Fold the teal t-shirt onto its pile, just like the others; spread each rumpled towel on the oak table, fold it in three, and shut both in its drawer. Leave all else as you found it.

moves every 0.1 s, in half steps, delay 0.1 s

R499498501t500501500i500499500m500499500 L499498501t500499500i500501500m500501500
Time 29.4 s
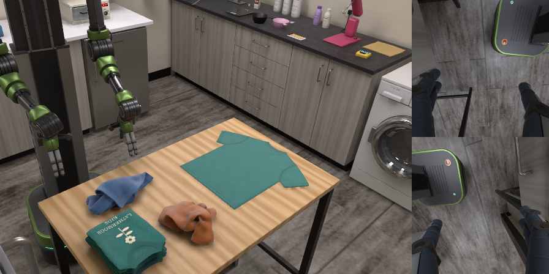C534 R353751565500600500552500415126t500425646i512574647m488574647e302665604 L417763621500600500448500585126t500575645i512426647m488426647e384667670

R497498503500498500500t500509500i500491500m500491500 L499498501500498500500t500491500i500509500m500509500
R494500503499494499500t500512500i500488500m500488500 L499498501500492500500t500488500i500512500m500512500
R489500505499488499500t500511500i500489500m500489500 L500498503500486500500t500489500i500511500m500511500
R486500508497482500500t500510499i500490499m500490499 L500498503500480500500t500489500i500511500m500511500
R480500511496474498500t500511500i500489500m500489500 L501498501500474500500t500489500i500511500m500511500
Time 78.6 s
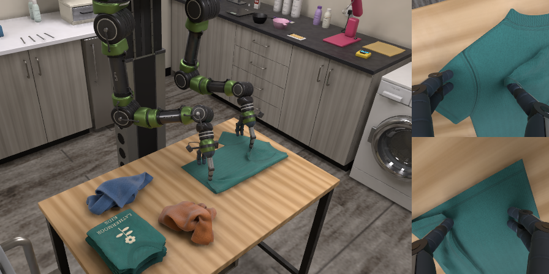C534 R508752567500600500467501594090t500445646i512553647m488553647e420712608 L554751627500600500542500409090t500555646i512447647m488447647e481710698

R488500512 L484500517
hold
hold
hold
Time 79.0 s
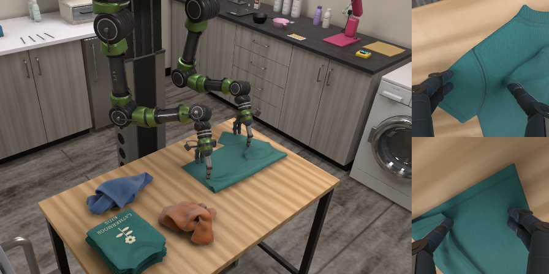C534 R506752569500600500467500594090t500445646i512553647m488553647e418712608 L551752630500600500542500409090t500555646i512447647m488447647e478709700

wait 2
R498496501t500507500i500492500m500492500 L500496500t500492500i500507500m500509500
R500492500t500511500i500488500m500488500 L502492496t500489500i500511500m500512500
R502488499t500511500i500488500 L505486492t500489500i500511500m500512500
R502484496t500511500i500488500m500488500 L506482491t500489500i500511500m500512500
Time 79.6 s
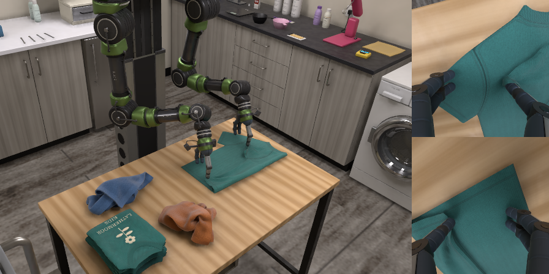C534 R506751569500600500467500594080t500450646i512548647m488548647e418712608 L551751630500600500542500409080t500549646i512452647m488453647e478709700

R501482497t500511500i500488500m500488500 L505478492t500489500i500512500m500512500
R499480498t500512500i500488500m500488500 L501476494t500488500i500512500m500512500
R494480501t500512500i500488500m500488500 L496474498t500488500i500512500m500512500
R490480504t500512500i500488500m500488500 L491474501t500488500i500512500m500512500
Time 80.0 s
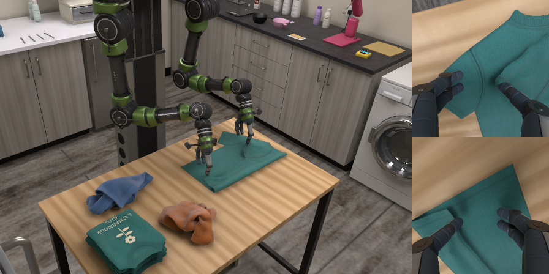C534 R507749569500600500467500594053t500464646i512534647m488534647e419712608 L552748628501600500542500409054t500536646i512465647m488466647e480710699

R486480504t500505499i500497499m500496499 L485472507t500495499i500504499m500503500
R484480505t500515495i500489497m500488497 L480472510t500485495i500512497m500511497
R479482508t500503499i500498499m500498499 L474472516t500497499i500503499m500502499
R476484510t500513496i500490498m500490498 L471476518t500487496i500511497m500510497
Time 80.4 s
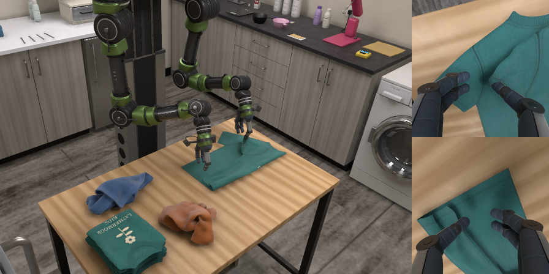C534 R505746569500600500467500594032t500475645i512524646m488524646e419712608 L551744629500600500542500409033t500526645i512475646m488476646e479710699

R473488510t500497502i500501501m500502501 L467482523t500503502i500499501m500499501
R471492511t500504500i500497500m500497500 L464490525t500495499i500504500m500504500
R468498513t500494503i500504502m500504502 L462496526t500505503i500496502m500496502
R468502513 L461504529
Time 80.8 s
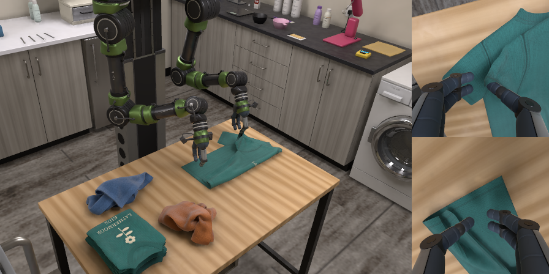C534 R501744571500600500467501594022t500480644i512519645m488520645e415712609 L546741632501600500542500409022t500520644i512481645m488481645e476708703

R468506513 L461510529
R468508513 L463516528
R470510512 L466518525t500501500
R474514511 L470520523
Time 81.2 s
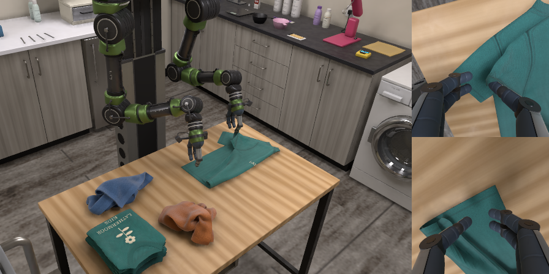C534 R496745572500600500467501594028t500477646i512522647m488522647e410712611 L540742636500600500542500409027t500523646i512478646m488478646e470705709

R477516509 L474524519
R482518509 L477526516
R484518508501500502500 L484526512
R487518506 L487524510
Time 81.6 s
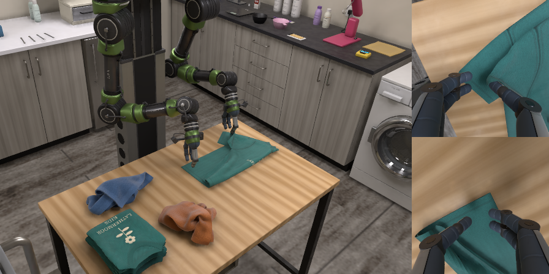C534 R493747574500600500467501594028t500477646i512522647m488522647e406712612 L536746639501600500542500409028t500523646i512478646m488478646e466702713

R489518505 L491522505498500501500
R490516504 L493520504
R495512503 L495516503
R497510502 L497510502
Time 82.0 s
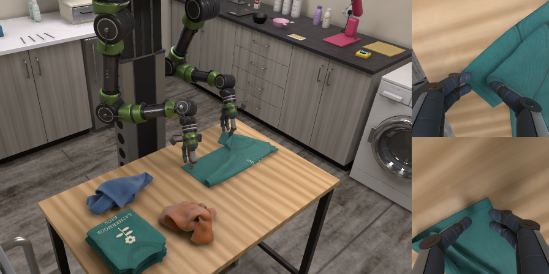C534 R491750575500600500467500594028t500477646i512522647m488522647e403712612 L534750640500600500542500409028t500523646i512478646m488478646e464701715

L498506501
hold
R498500501
L498500501
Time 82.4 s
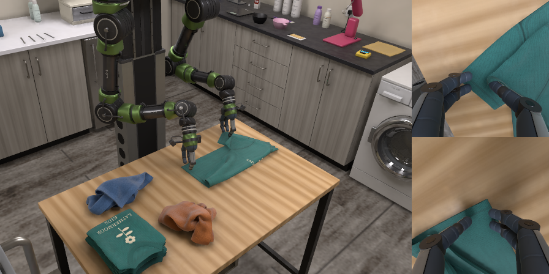C534 R491751575500600500467500594028t500477646i512522647m488522647e403711612 L534751641500600499542499409028t500523646i512478646m488478646e463701715

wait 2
R504492495t500496500i500504500m500504500 L500498500t500494500i500505500m500505500
R510486489 L501498497
R516478483 L502496496
R519476481 L502496496t500494500i500505500m500505500
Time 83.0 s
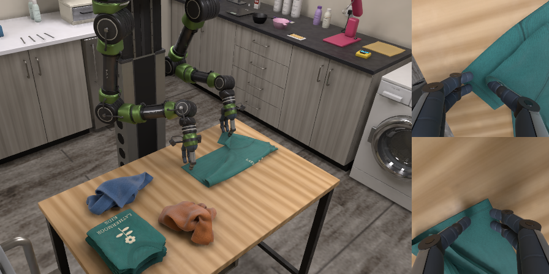C534 R491750574500600500467500594033t500474646i512524647m488524647e404712612 L534751641500600499542499409022t500520646i512481647m488481646e463701715

R520476478 L502496496t500494500i500505500m500505500
R520478478 L501496497t500494500i500505500
R520480476 L500496496t500494499i500505500m500505500
R520482476 L500496496t500494499i500505500m500505500
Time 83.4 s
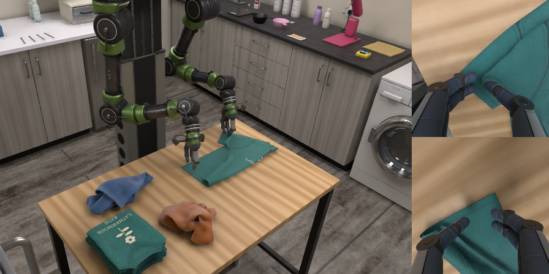C534 R494747571500600500467500594036t500473646i512526647m488526647e408712611 L534751640500600499542499409011t500514646i512486647m488486646e464701715

R525486475 L502496496t500494500i500505500m500505500
R525490475 L502496496t500495500i500505500m500505500
R525494473 L502496496t500495500i500505500m500505500
R525496473 L502494496t500494500i500505500m500505500
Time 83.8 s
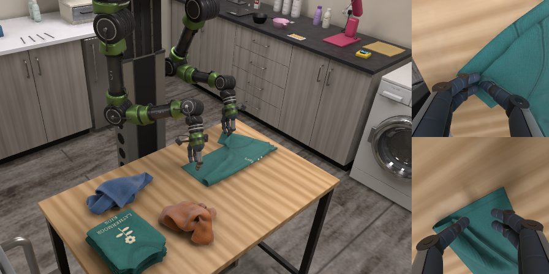C534 R498745567500600500467500594036t500473646i512526647m488526647e414712610 L535750639500600499542499409000t500508646i512491647m488491647e465702714

R525498473 L502494496i500505500m500505500
R525502473 L501494497t500495499i500507499m500505500
R525502473 L500496496t500496498i500504498m500502499
R524504474 L500496496t500484492i500513494m500511495
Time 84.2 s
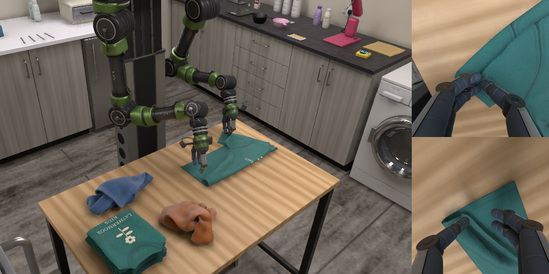C534 R502744563499600500467500594036t500473646i512526647m488526647e419712608 L535749638500600499542499409000t500505647i512493648m488495647e466702714

R521502477 L501496497t500473483i500522488m500519489
R516502483 Lt500467476i500528483m500525485
R510502489 L500498500t500469478i500528484m500523486
hold
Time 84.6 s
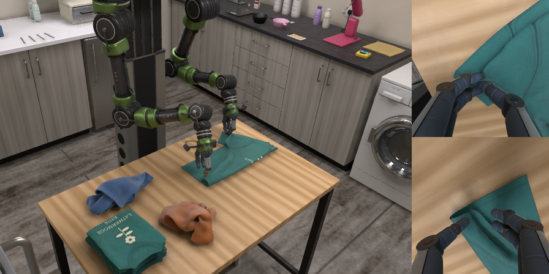C534 R506745559499600500467500594036t500473646i512526647m488526647e423712606 L535749638500600499542499409000t500501645i512494647m488499645e466702714

hold
Lt500474481m500518489
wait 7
R498500513t500505500i500495500m500495500
R500502523t500508498i500494499m500494499
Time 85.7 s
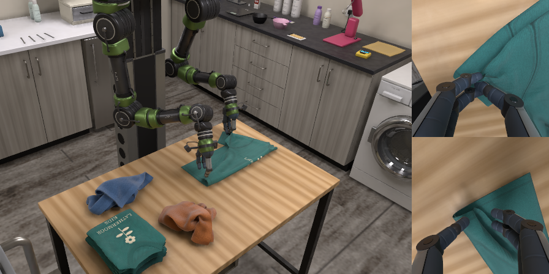C534 R507745558500600500467500594036t500473646i512526647m488526647e424712606 L535749638500600499542499409000t500499643i512495647m488502644e466702714

R501506532t500504500i500497500m500496500
R502508534t500508497i500494498m500493498
R503510531t500499500i500499500m500499500
R502510527
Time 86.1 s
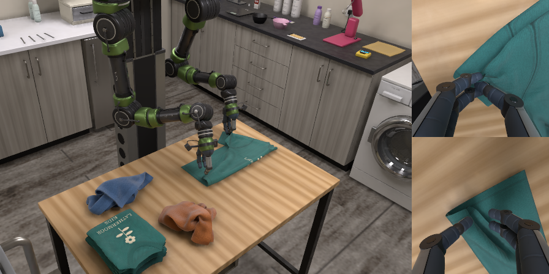C534 R507746562500600500467500594025t500479645i512521646m488521646e423712607 L535749638500600499542499409000t500499643i512495647m488502644e466702714

R503512520501498497500t500497502m500502501
R500512512t500498501
R499514506
R498514504500500500500m500501500
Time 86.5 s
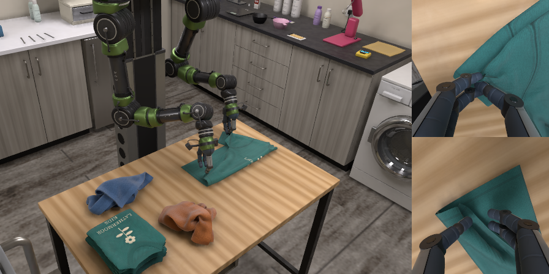C534 R508748565500600500466500594025t500478645i512520646m488520647e421712607 L535749638500600499542499409000t500499643i512495647m488502644e466702714

R499514503
R500514500
R500514500
R500512500
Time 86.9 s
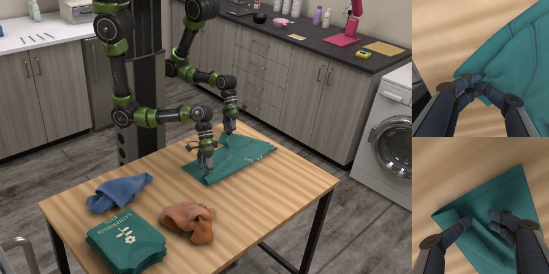C534 R507750566500600500466500594026t500478645i512520646m488521647e421712608 L535749638500600499542499409000t500499643i512495647m488502644e466702714

R498508501
hold
hold
hold
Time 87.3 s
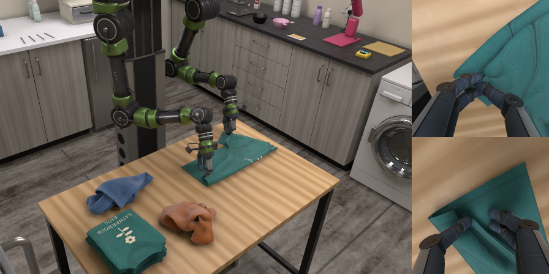C534 R508752566500600500466500594026t500478645i512520646m488521647e421712608 L535749638500600499542499409000t500499643i512495647m488502644e466702714

R499500498t500504500i500497500m500496500
R500498496t500505500i500496500m500495500
R501498494m500495500
R503498493t500505500i500496500m500495500
R503500493t500505500i500496500m500495500
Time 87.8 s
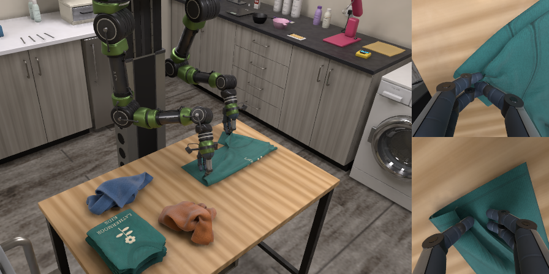C534 R508752565500600500466500594018t500482645i512517646m488517647e421712608 L535749638500600499542499409000t500499643i512495647m488502644e466702714

R501500494t500505500i500496500m500495500
R500500493t500505500i500496500m500495500
R500500493t500505500i500496500m500495500
R500498493t500505500i500496500m500495500
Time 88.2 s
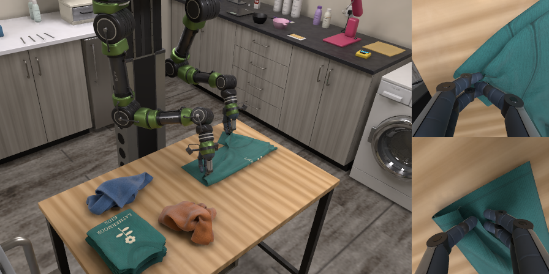C534 R508752564500600500466500594008t500487645i512513646m488512647e422712607 L535749638500600499542499409000t500499643i512495647m488502644e466702714

R501498494t500505500i500496500m500495500
Rt500505500i500496500m500494500
Rt500505500i500496500m500494500
Rt500505500i500496500m500494499
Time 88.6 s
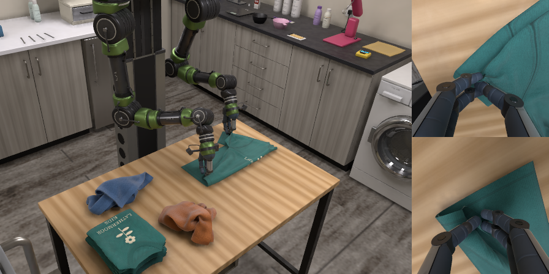C534 R509752563500600500466500594000t500493646i512509646m488507647e422712607 L535749638500600499542499409000t500499643i512495647m488502644e466702714

Rt500505500i500496500m500494499
Ri500496500
Ri500495500
Ri500495500
Rt500515493i500491496m500486494
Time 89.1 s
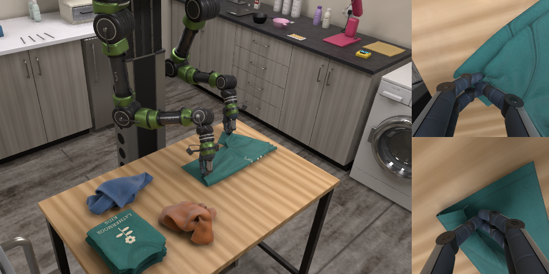C534 R509752563500600500466500594000t500495647i512505647m488506649e422712607 L535749638500600499542499409000t500499643i512495647m488503644e466702714

Rt500526484i500483490m500477488
Rt500534476i500476484m500470482
Rt500531477
Rt500527479i500478486m500475484
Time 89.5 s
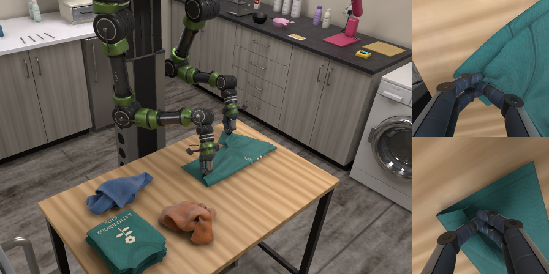C534 R509752563500600500466500594000t500501644i512502646m488501647e422712607 L535749638500600499542499409000t500499643i512495647m488503644e466702714

Rt500522483i500481489m500481487
Rt500517487i500486492m500486491
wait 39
R498496501 L501490497
R497490502 L504482495
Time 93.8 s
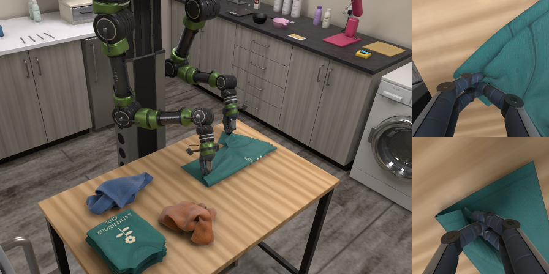C534 R509752563500600500466500594000t500510639i512495642m488492642e422712607 L535749638500600499542499409000t500499643i512495647m488503644e466702714

R495484503 L508470490
R492478502 L512460488
R492472502 L516450483
R492466502 L518444480
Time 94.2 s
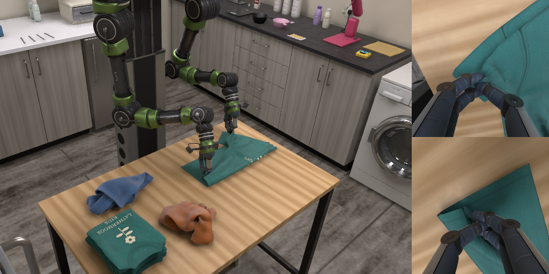C534 R508750563500600500466500594000t500510639i512495642m488492642e422712607 L537744636500600499542499409000t500499643i512495647m488503644e468704712

R494464501 L521440477
R496464500 L523438476
R497464499 L525436473
R500464496 L527436472
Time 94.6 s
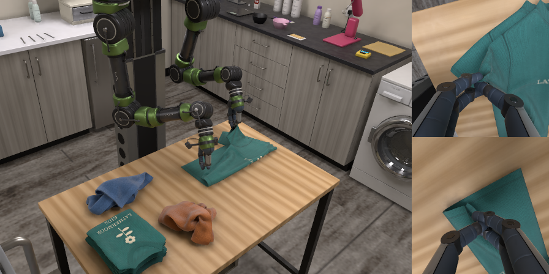C534 R507744563500600500466500594000t500510639i512495642m488492641e422712607 L541735632500600499542499409000t500499643i512495647m488503644e474707707

R503464493t500485507i500509505m500512505 L529436468
R505464490t500485506 L531438467
R509464488m500511505 L535438465
R509466485i500508504m500510504 L537440461
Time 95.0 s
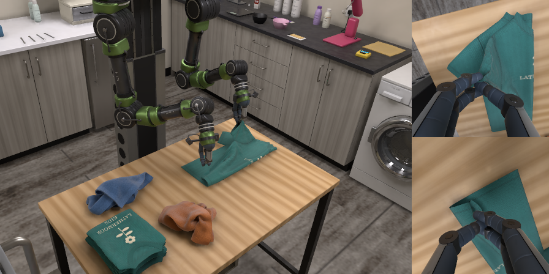C534 R508739562500600500466500594000t500506641i512497643m488495643e425712606 L545725627500600499542499409000t500499643i512495647m488503644e483710698

R513466483t500489504 L540442459
R515468479t500489504 L541444456
R517470478i500509505m500510505 L543448452
R519472474 L545452451
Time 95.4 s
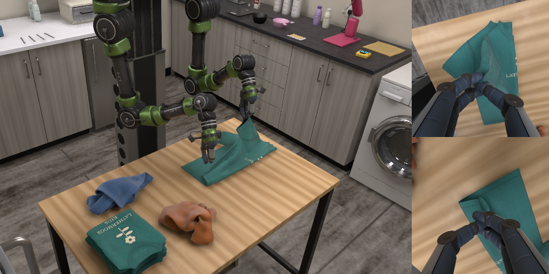C534 R510734559500600500466500594000t500505640i512496643m488494643e429711604 L552716620500600499542499409000t500499643i512495647m488503644e494712687

R521474473t500489504i500510505 L547456447
R523478472i500511505m500511505 L549462446
R524482471m500512505 L552468444
R525484468t500489503 L553474441
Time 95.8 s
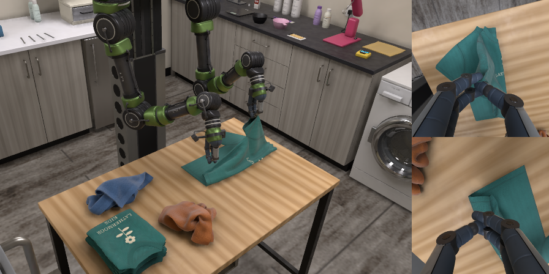C534 R514730555500600500466500594000t500504640i512495643m488493643e434710602 L560710612500600499542500409000t500499643i512495647m488503644e506712675

R525486468 L553478441
R527488467 L553484441
R525492468t500491503i500511506m500512506 L553488441
R525492468m500512506 L551490442
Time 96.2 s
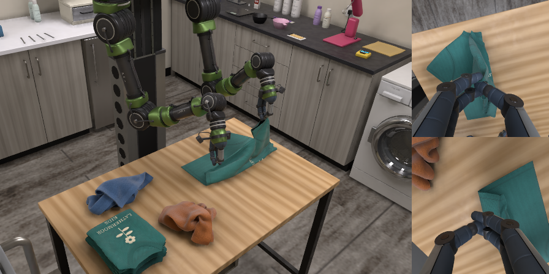C534 R518728549500600500466500594000t500503639i512494642m488493642e440709598 L569707603500600500542500409000t500499643i512495647m488503644e515709666

R521494473t500491503 L545492451
R515496479i500512506 L535494462
R509498488t500491502 L520496476
hold
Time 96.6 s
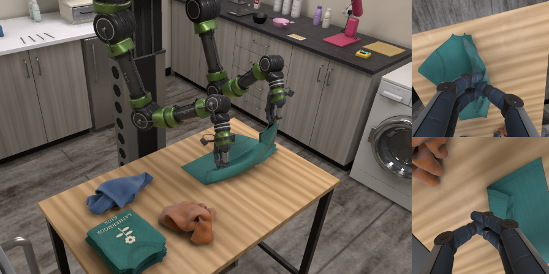C534 R522728545500600500466500594000t500502639i512493642m488492642e444707596 L576706595500600500542500409000t500499643i512495647m488503644e522706659

hold
hold
R498498501t500492502
Rt500491502
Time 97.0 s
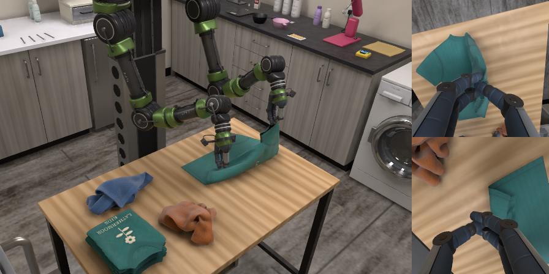C534 R522728545500600500466500594000t500501638i512492642m488491642e445707595 L577706594500600499542500409000t500499643i512495647m488503644e523705658

hold
hold
Rt500491502
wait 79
R497504514t500493501i500516508m500517508
R496508531t500484503i500523508m500523508
R491516555t500473504i500531509m500529508
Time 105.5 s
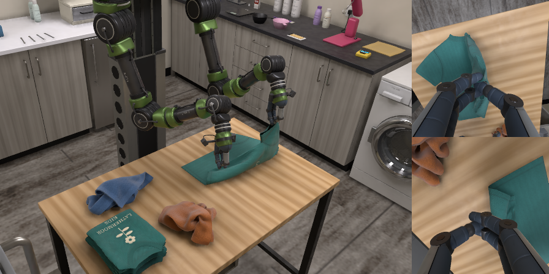C534 R522728545500600500466500594000t500500637i512491641m488489641e445707595 L577706594500600499542499409000t500498643i512495647m488503644e523705658

R489522570t500468504i500537509m500534509
R488528580m500534510
R489530582m500534511
R490532579t500488502i500517502m500521503
